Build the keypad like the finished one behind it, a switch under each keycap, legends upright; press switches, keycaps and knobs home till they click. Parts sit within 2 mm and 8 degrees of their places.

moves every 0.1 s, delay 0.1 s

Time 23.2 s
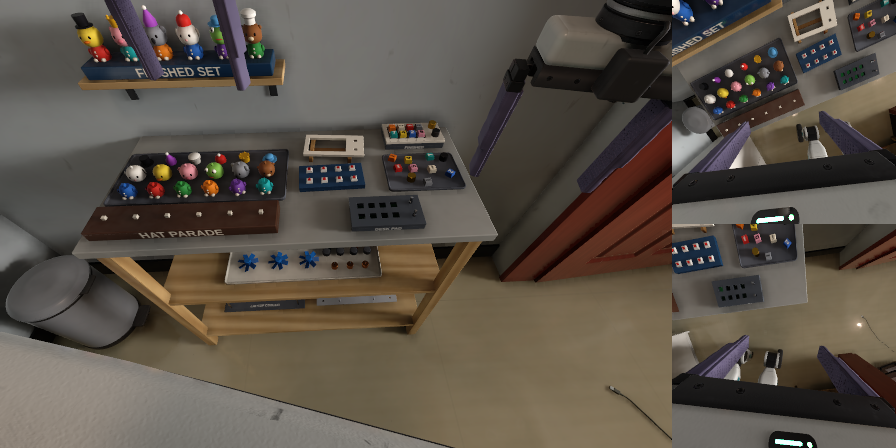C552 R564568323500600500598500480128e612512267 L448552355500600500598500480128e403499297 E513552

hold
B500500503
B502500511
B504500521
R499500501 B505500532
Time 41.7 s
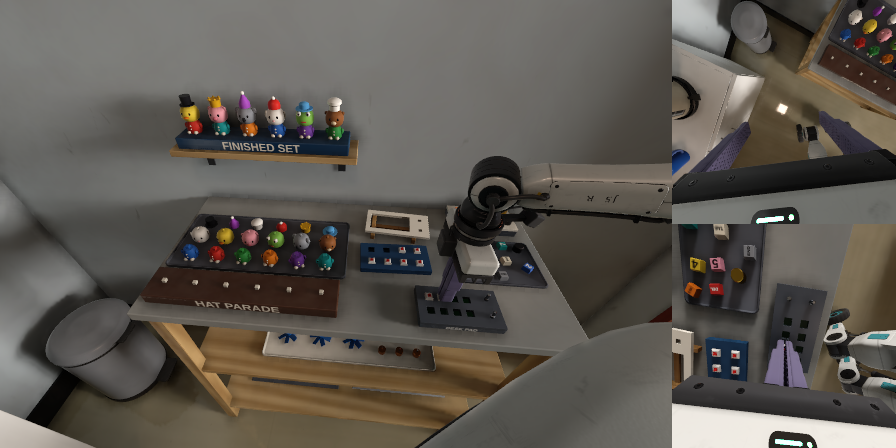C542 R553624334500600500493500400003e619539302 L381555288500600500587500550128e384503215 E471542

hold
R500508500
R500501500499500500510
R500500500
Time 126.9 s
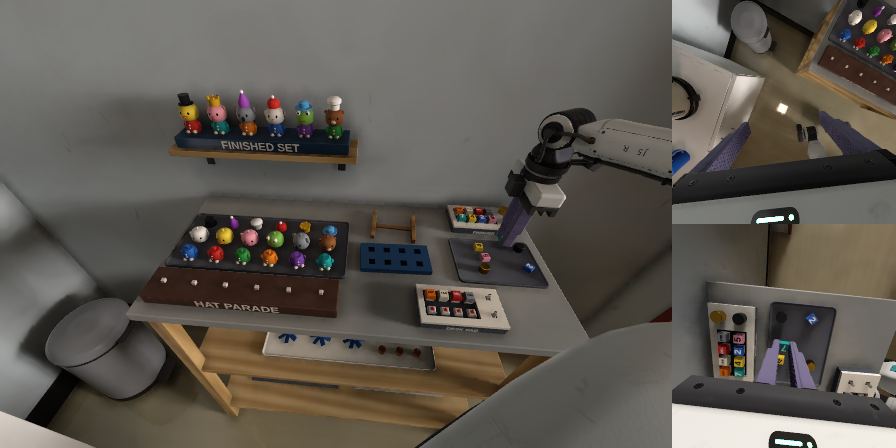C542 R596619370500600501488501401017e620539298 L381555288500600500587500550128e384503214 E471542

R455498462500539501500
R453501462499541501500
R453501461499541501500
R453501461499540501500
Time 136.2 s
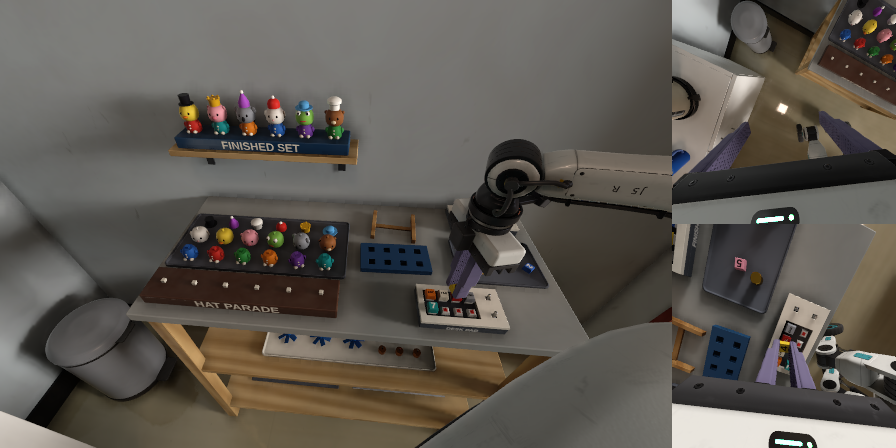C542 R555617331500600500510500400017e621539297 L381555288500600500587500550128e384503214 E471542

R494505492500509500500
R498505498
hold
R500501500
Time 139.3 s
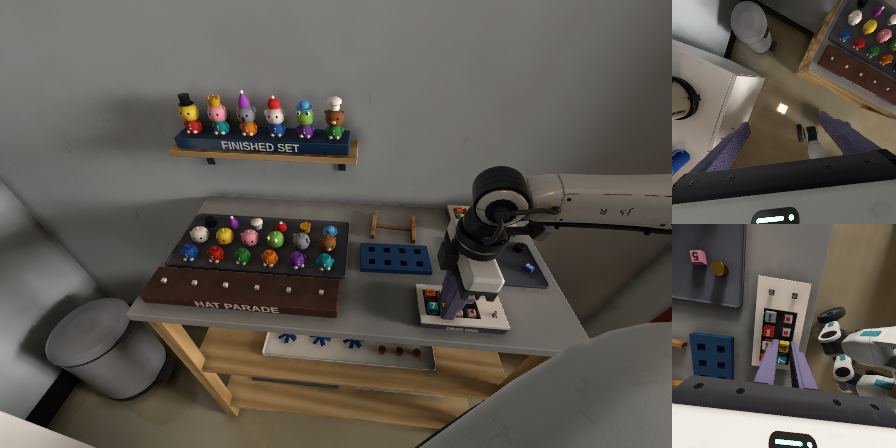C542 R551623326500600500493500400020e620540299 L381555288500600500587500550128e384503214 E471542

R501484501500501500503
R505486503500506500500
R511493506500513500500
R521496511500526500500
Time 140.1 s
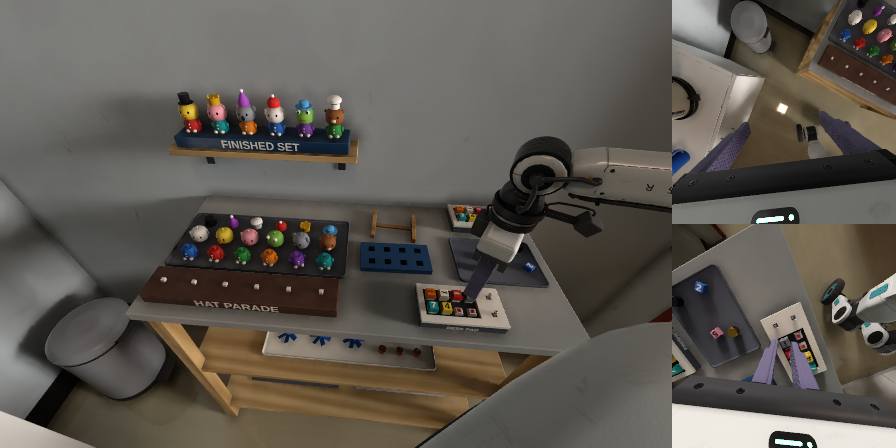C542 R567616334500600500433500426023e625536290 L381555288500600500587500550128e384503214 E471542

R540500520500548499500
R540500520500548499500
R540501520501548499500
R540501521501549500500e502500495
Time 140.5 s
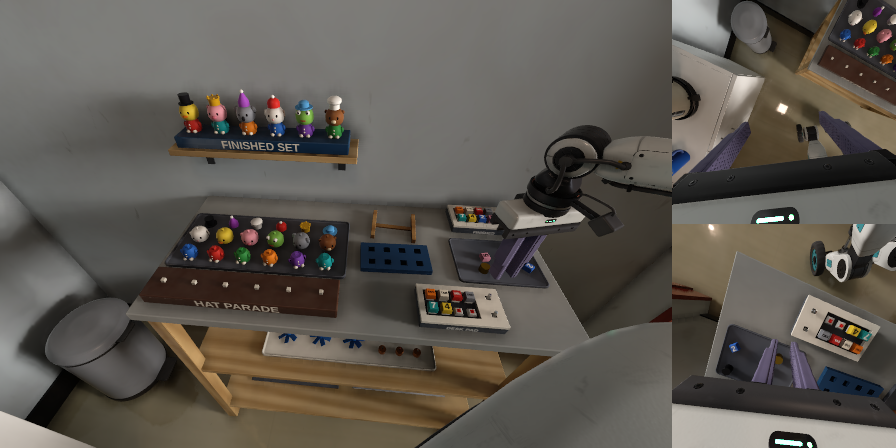C542 R585616344500600499400500492023e627533285 L381555288500600500587500550128e384503214 E471542

R539501520500548500500e501504499
R537505519500546499500
R534510518500541499500
R525513513500530499500
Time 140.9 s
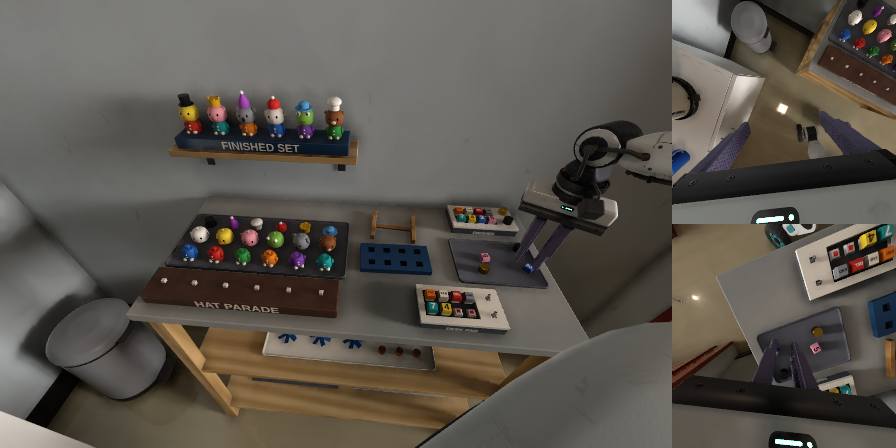C542 R602619353500600499420500561023e627534284 L381555288500600500587500550128e384503214 E471542

R515514507501518499500
R507511503501508499500
R501506502
R499503500500500500500
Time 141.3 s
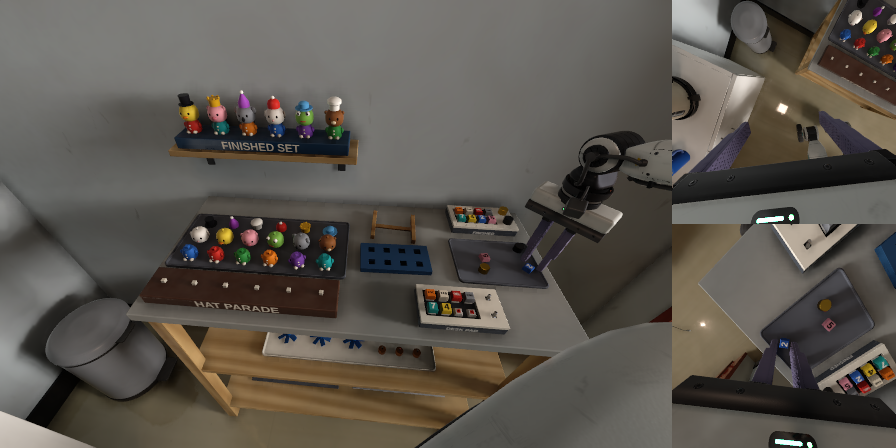C542 R607623356500600500437500578023e626534287 L381555288500600500587500550128e384503214 E471542

hold
hold
R500500500
R500501500
R500506501
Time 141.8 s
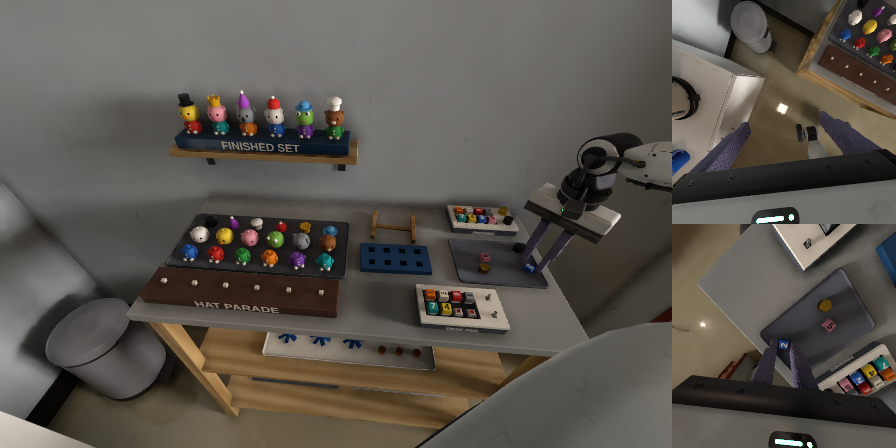C542 R607624356500600500438500578023e626535287 L381555288500600500587500550128e384503214 E471542

R500511501
R500510500
R500505500
R500502500
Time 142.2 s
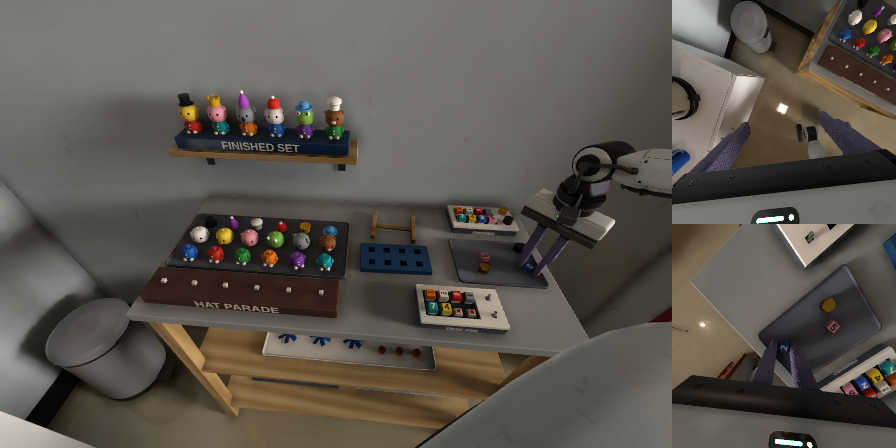C542 R607628356500600500437500578023e626535288 L381555288500600500587500550128e384503214 E471542

hold
R500500500500501500500
R500500500500501500477
hold
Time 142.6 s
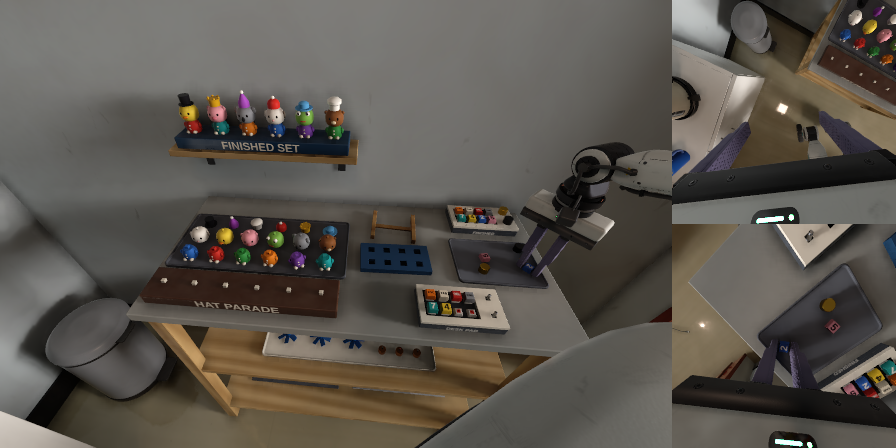C542 R607628356500600500438500579023e626535288 L381555288500600500587500550128e384503214 E471542

hold
hold
hold
hold
R500491500
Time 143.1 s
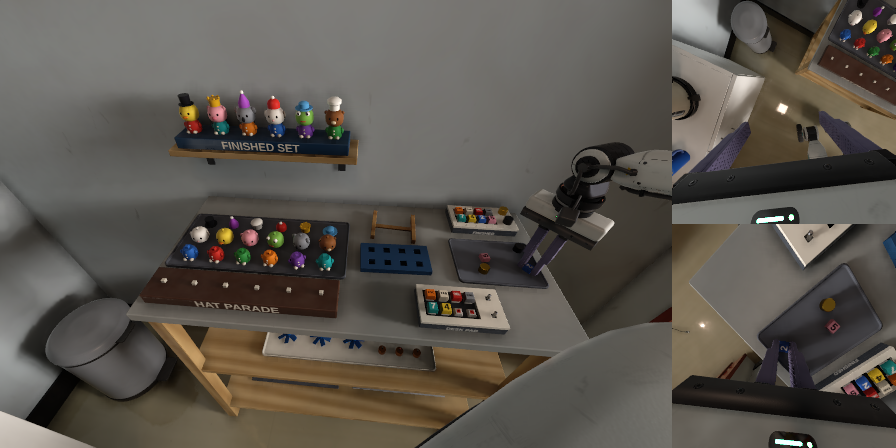C542 R607628356500600500438500579017e626535288 L381555288500600500587500550128e384503214 E471542

R500483500500499500500
R496482498500494500500
R490484494500486500500
R480486488500473500500
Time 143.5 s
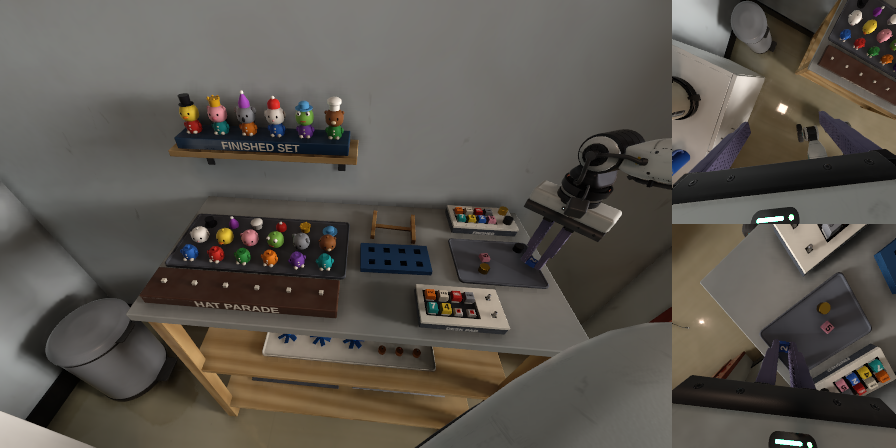C542 R606622355500600500433500574017e627534286 L381555288500600500587500550128e384503214 E471542

R472488483500462500500
R467492481500456500500
R465497480499453500500e502502496
R465500479499452500500
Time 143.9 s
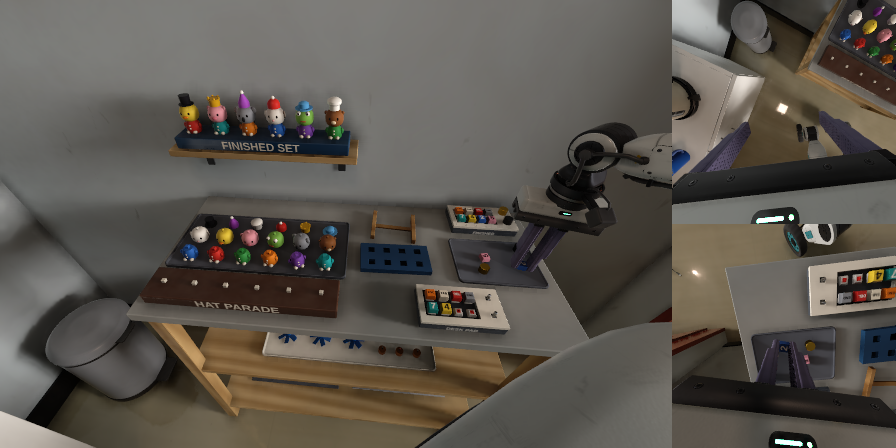C542 R593617348501600501403500523017e628532283 L381555288500600500587500550128e384503214 E471542

R465500479499451501500
R465500479499451501500
R464500480500452500500
R464501479500452500500
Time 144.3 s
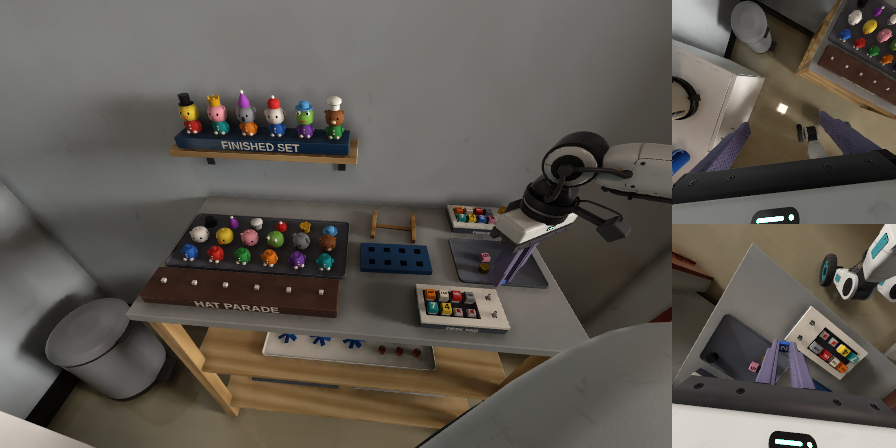C542 R578617338500600501414501450017e628533284 L381555288500600500587500550128e384503214 E471542

R465501479499452500500
R467501480499454501500
R470503482499458501500
R478503487500469500500
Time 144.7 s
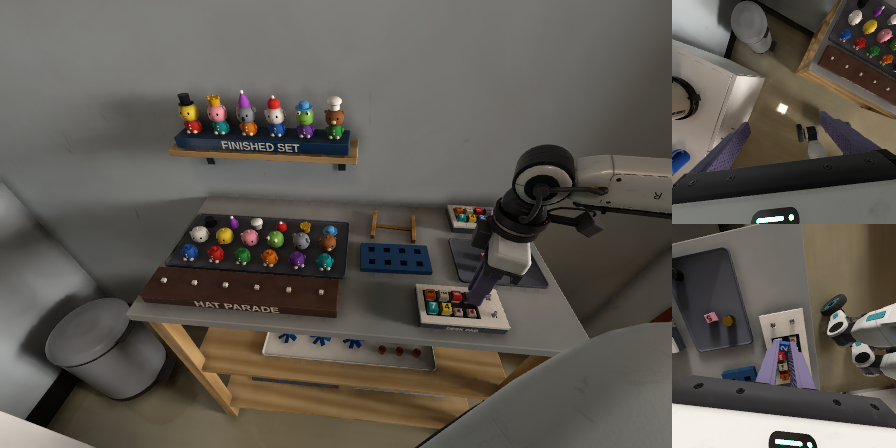C542 R563617329500600500469500405017e625534289 L381555288500600500587500550128e384503214 E471542

R486502492500482500500
R494504497499492500500
R498505499
R500503500500500501500
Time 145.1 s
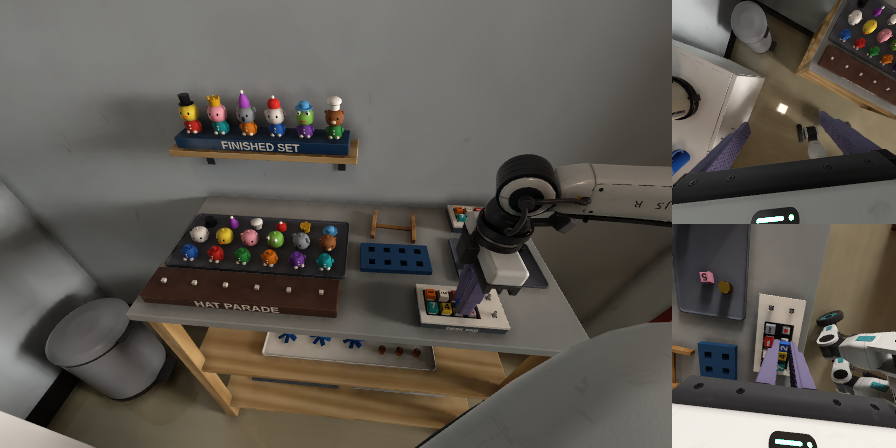C542 R558619326501600500493500400017e623537293 L381555288500600500587500550128e384503214 E471542

hold
hold
hold
R500503500
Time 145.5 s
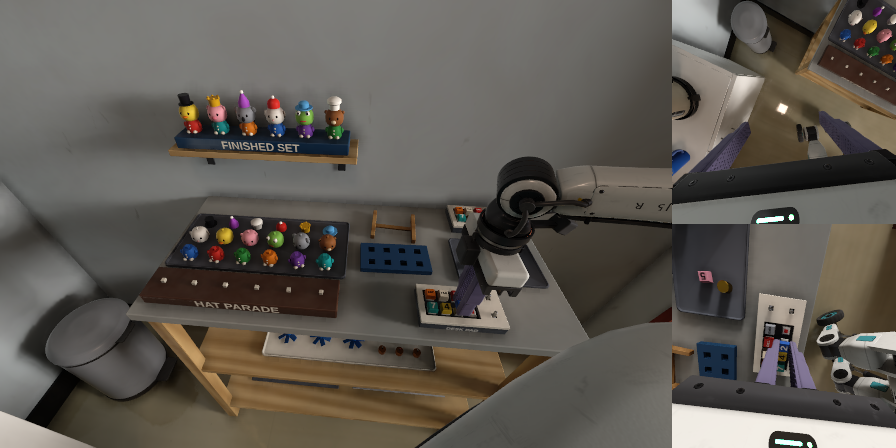C542 R558619326500600500493500400017e624536293 L381555288500600500587500550128e384503214 E471542

R499506500
R499507500
R500506501
R501507500
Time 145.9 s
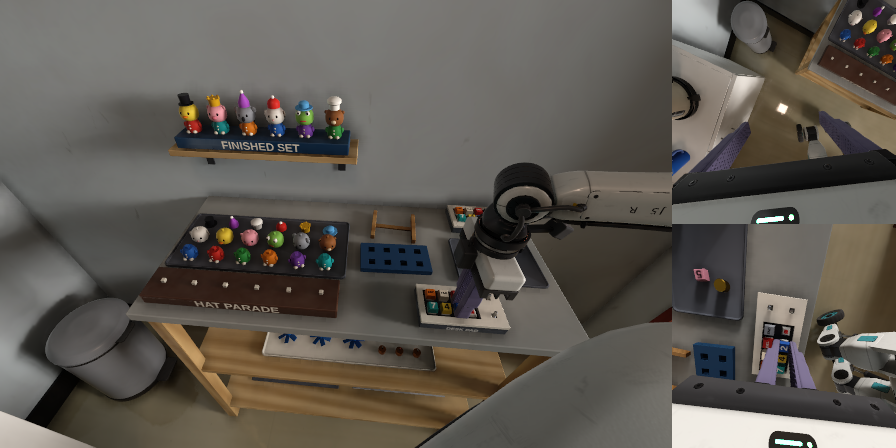C542 R557622326500600500493500400017e623537293 L381555288500600500587500550128e384503214 E471542

R500510500500500500500
R500513500
R499516500
R499517500
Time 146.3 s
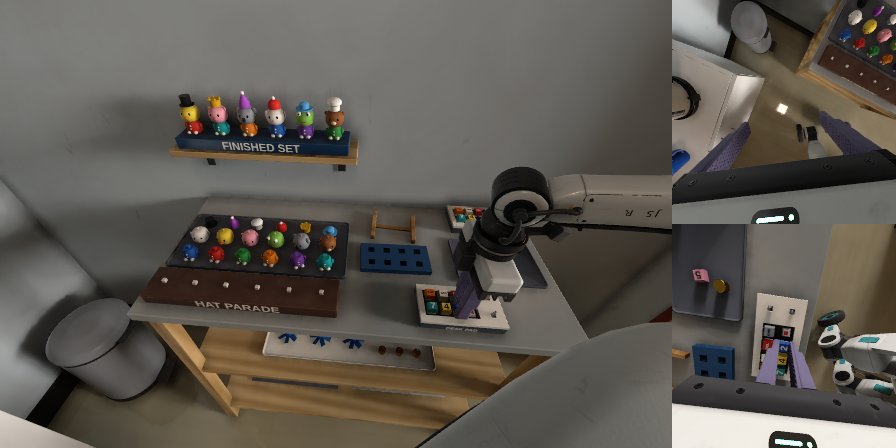C542 R558623326500600501493501400018e623537295 L381555288500600500587500550128e384503215 E471542

hold
R500515500
hold
R500514500
R500508500
R500502500499500500510
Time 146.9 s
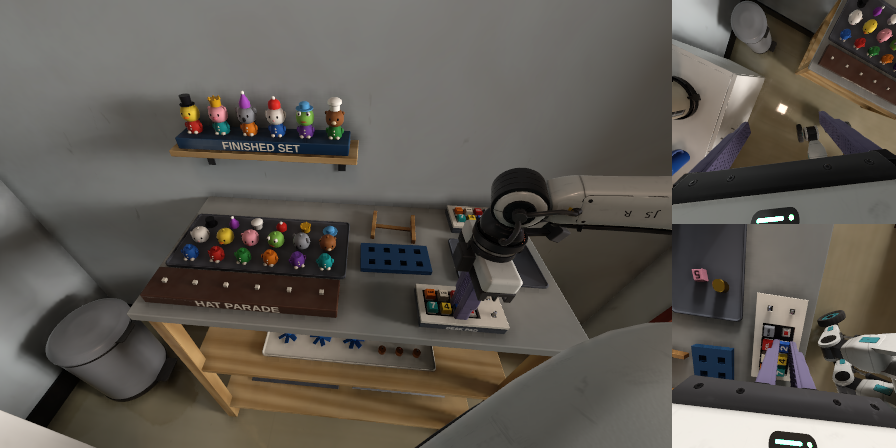C542 R558623326500600501493501400017e623537295 L381555288500600500587500550128e384503215 E471542

R499500500500500500503
hold
R500500500
hold
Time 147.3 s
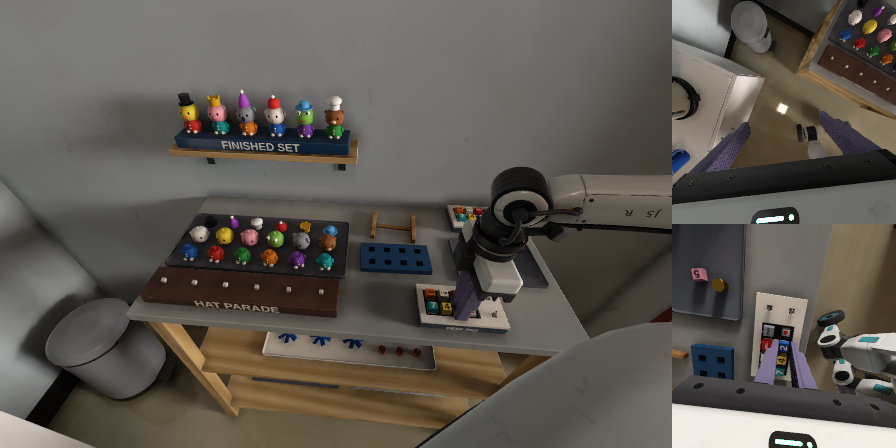C542 R557623326500600500493500400020e623537294 L381555288500600500587500550128e384503215 E471542

hold
hold
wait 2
R500492500
R501484501500499500503
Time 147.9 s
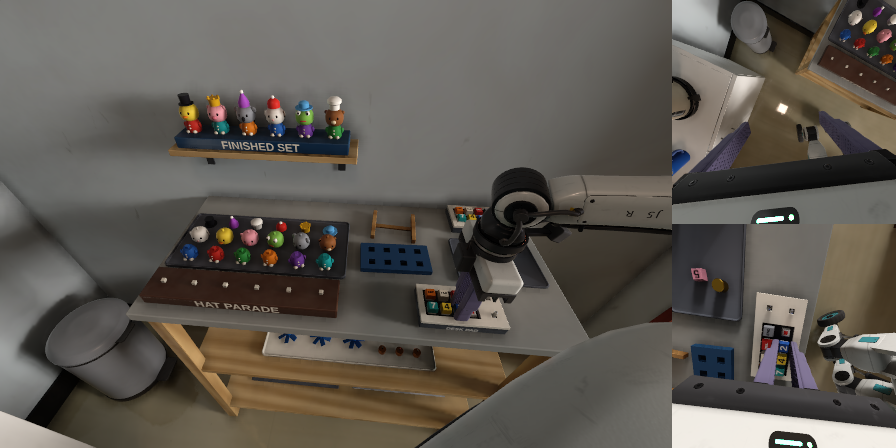C542 R557623325500600500493500400020e623537294 L381555288500600500587500550128e384503214 E471542

R503486504500495500500
R506493509499488500500
R513496518499477500500
R519496525500467500500
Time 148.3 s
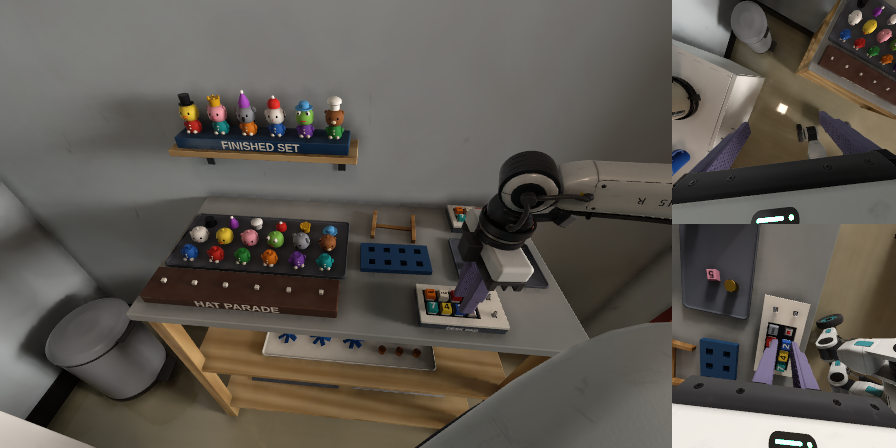C542 R558618327500600500499500400023e624536293 L381555288500600500587500550128e384503214 E471542

R522498529500462500500
R523500531500459500500
R523500531501458500500
R524500531501457500500
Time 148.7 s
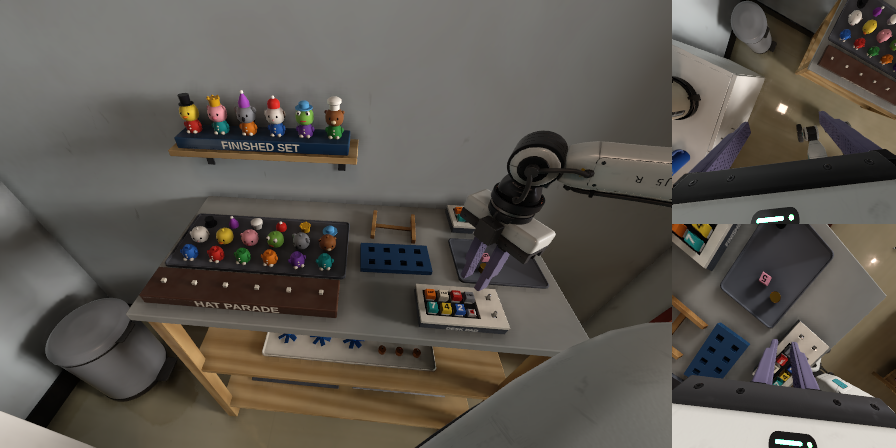C542 R568617340500600499555500416023e624536292 L381555288500600500587500550128e384503214 E471542

R524500531500457500500
R523501531500458499500
R522505530501460499500
R521509527501463500500
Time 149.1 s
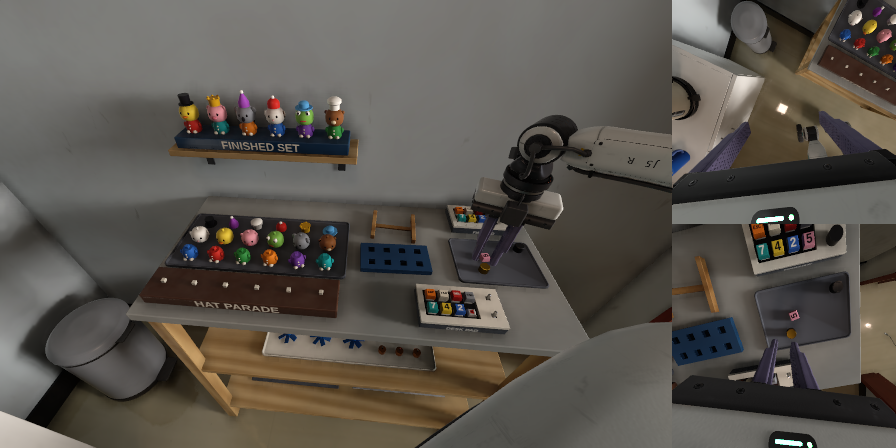C542 R578617354500600499594500466023e622537295 L381555288500600500587500550128e384503214 E471542

R516513519501473500500
R509515512501483499500
R504512506501492499500
R501507501
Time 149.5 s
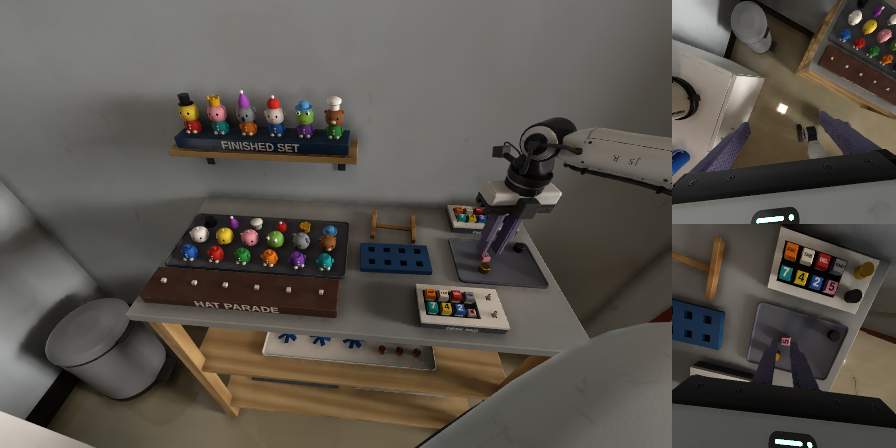C542 R585622363500600500600500508023e620540298 L381555288500600500587500550128e384503214 E471542

R500503500
hold
hold
R500506500
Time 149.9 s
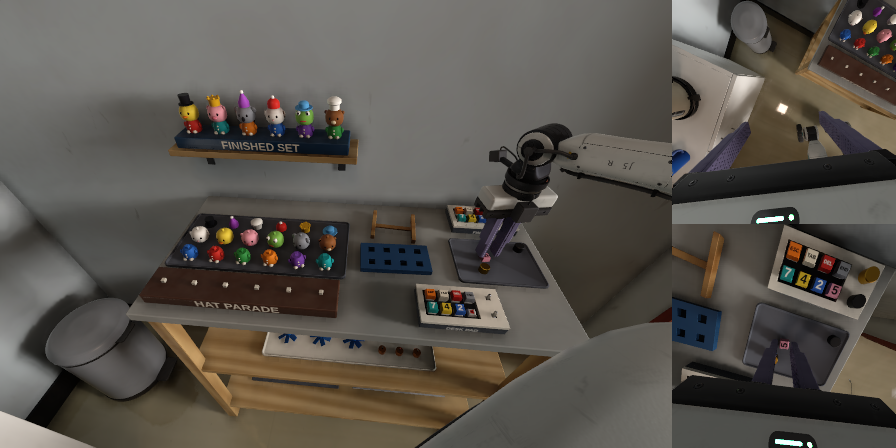C542 R585624364500600500600500510023e620540299 L381555288500600500587500550128e384503214 E471542

R501511500
R501510500
R500505500
R500502500
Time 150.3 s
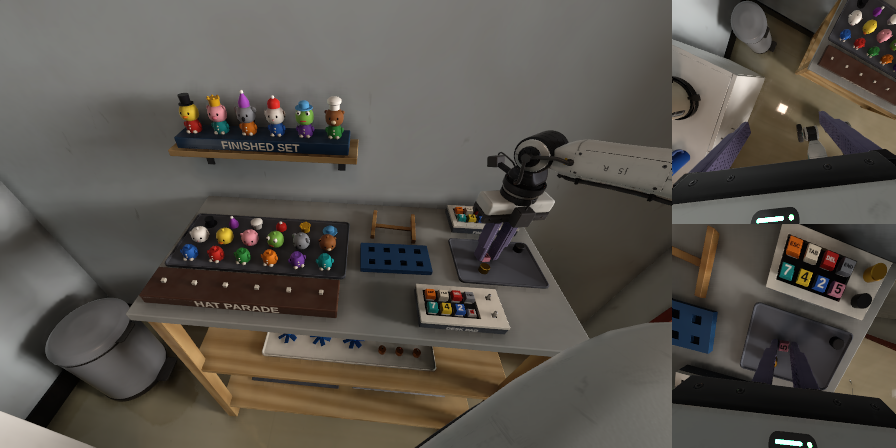C542 R585627364500600500600500510023e620541299 L381555288500600500587500550128e384503214 E471542

hold
hold
R500500500500500500477
hold
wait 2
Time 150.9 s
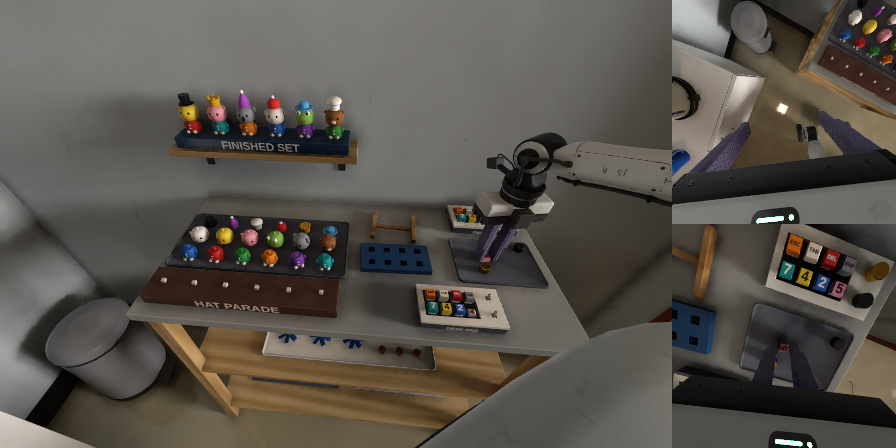C542 R586628364500600500600500510023e620541299 L381555288500600500587500550128e384503214 E471542

hold
hold
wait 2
R500492500
R499484499500501500500
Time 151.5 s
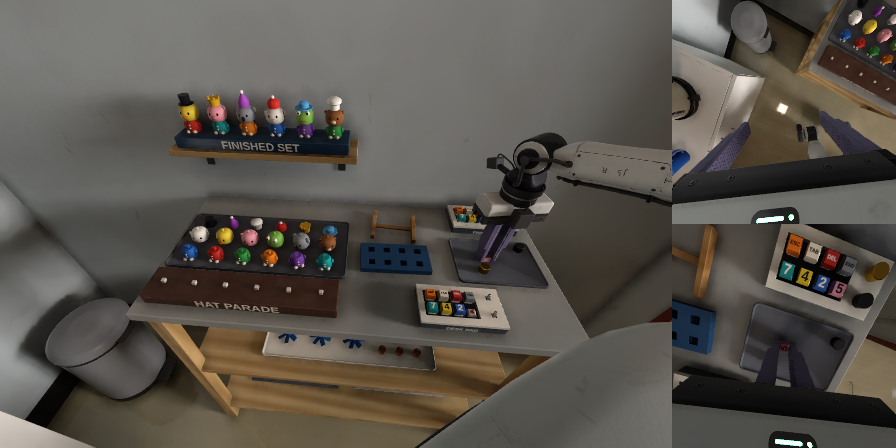C542 R586628364500600500600500510017e620541299 L381555288500600500587500550128e384503214 E471542

R498481496500505500500
R495482491499511500500
R489485483499523500500
R485488475500533500500
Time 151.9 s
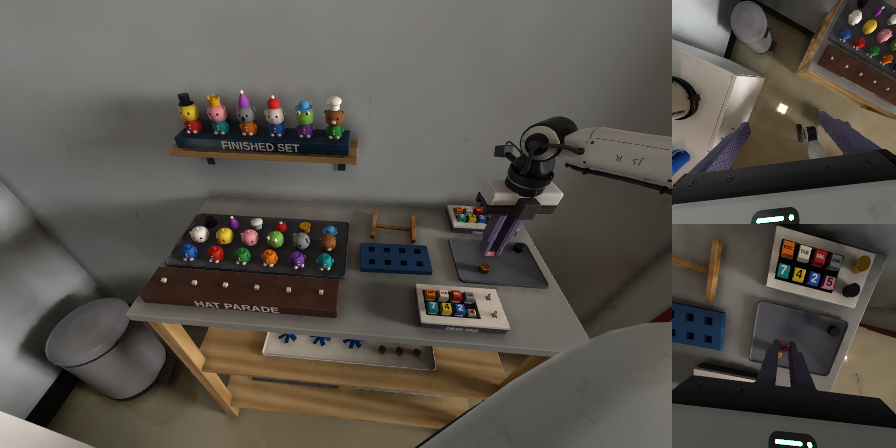C542 R584620362500600500600500501017e621539297 L381555288500600500587500550128e384503214 E471542

R483493470500538500500
R482498468499541501500
R481500468499542501500
R481501468500542500500
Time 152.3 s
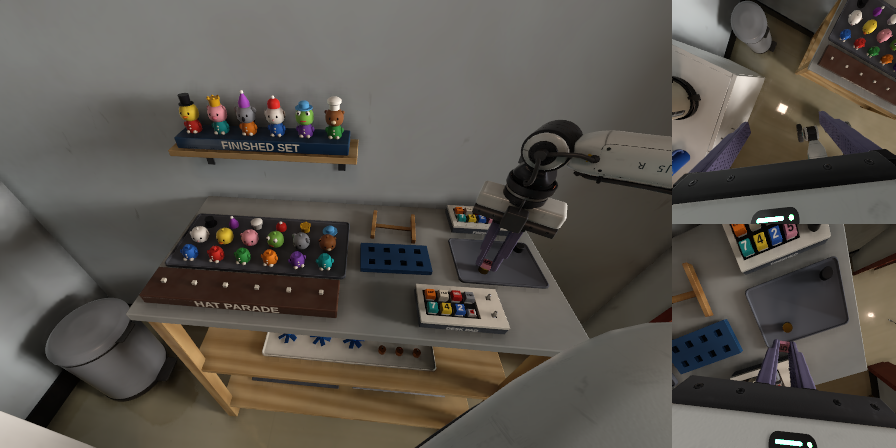C542 R576617347500600500581500441017e624535292 L381555288500600500587500550128e384503214 E471542

R481500469500543500500
R482500469499543501500
R483502470499540501500
R484503472500536501500e501500496
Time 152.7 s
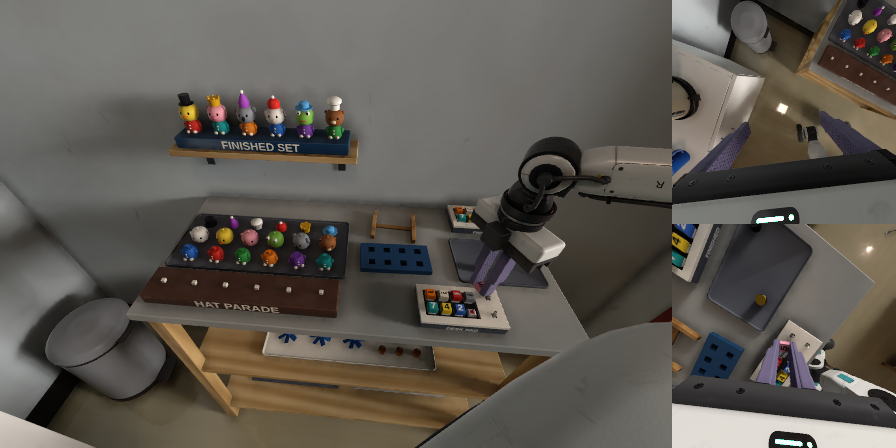C542 R568617333500600500529500404017e625532288 L381555288500600500587500550128e384503214 E471542

R488502480500527500500e501502498
R493502489500517500500e499502501
R497504495499508501500
R499505498
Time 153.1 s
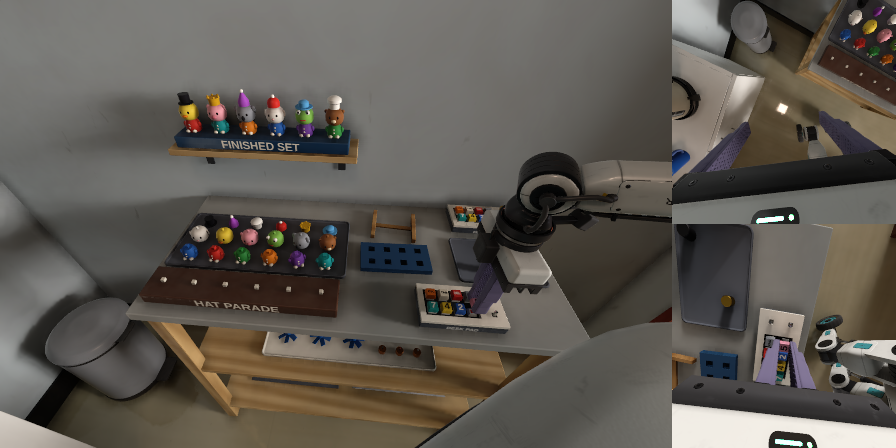C542 R564618325500600500494500400017e626532287 L381555288500600500587500550128e384503214 E471542

R500504500500500500500
hold
hold
hold
R500502500
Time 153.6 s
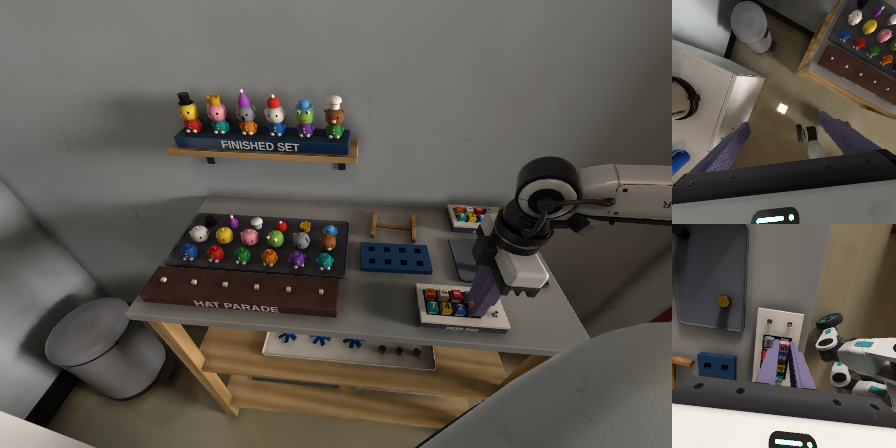C542 R564619325500600500493500400017e626532288 L381555288500600500587500550128e384503214 E471542

R500504500
R500506500500501500500
R500507500
R500508500
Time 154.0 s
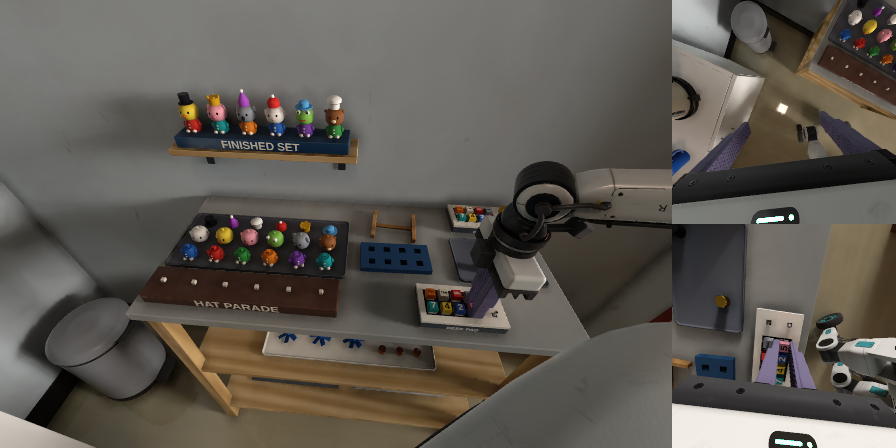C542 R564621325500600500492500400017e626532288 L381555288500600500587500550128e384503214 E471542

R500509500
R500513500
R500516499
R500516500
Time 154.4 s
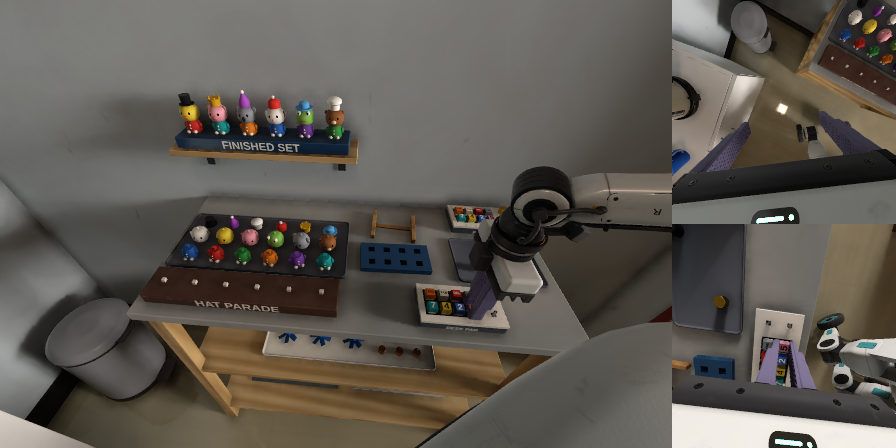C542 R564623326500600501492501400018e626533289 L381555288500600500587500550128e384503215 E471542

hold
hold
R500507499
R500501499499500500510
R499500499499500500503
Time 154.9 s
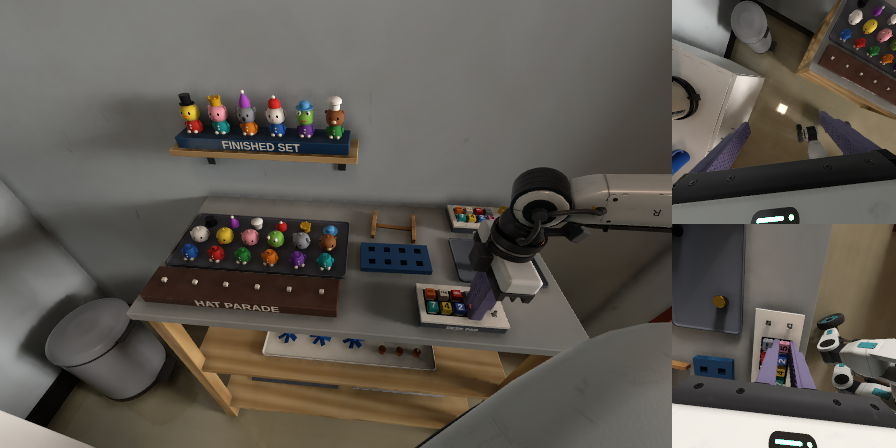C542 R564623326500600501492501400017e626532289 L381555288500600500587500550128e384503215 E471542

hold
hold
R500500503
hold
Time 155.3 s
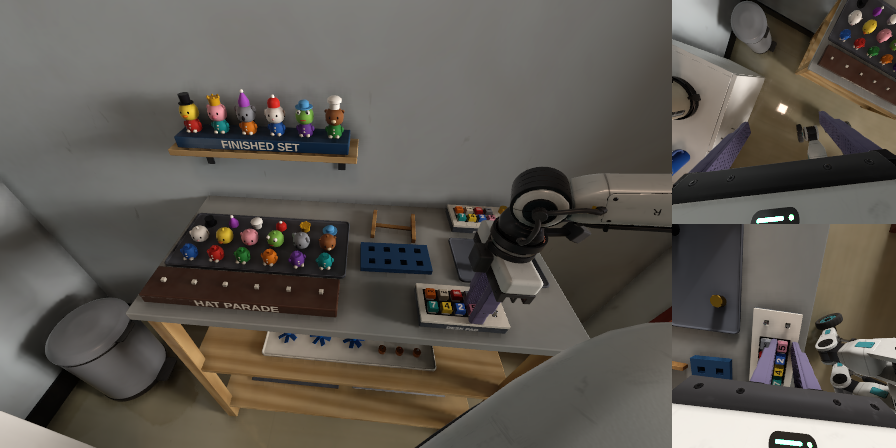C542 R564622325501600500492500400020e625533289 L381555288500600500587500550128e384502215 E471542

hold
hold
hold
R500492500
R501484501500500500507
